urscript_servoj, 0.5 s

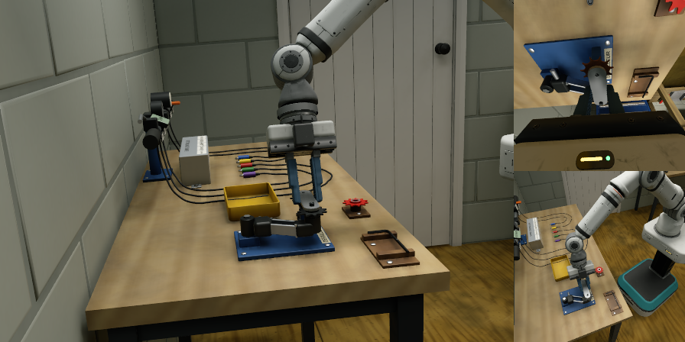R joints 5 46 83 32 50 -100, 711 36 78, 12 40 -91, -96 29 0, 25. Torso joints 489. Camera 1099 828 352, -35 -91 -25, -93 37 -7
servoj([0.0861, 0.8108, 1.4495, 0.5670, 0.8687, -1.7375])
rq_move(198)
set_torso([0.489])

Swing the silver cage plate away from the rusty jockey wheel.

servoj([0.0627, 0.7725, 1.5070, 0.5238, 0.7864, -1.5792])
rq_move(255)
